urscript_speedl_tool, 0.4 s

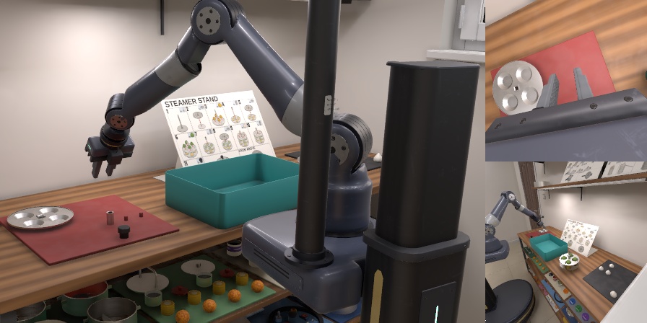R -360 422 1447, -35 81 47, 80 0 60, 28. Base. Camera 543, 1 26 97, 100 -3 0

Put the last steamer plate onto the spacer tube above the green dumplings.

speedl(in_tool([-0.015, -0.226, 0.075, 0.04, 0.06, -0.06]), a=5)
rq_move(189)
set_base([0.000, 0.000, 0.000])
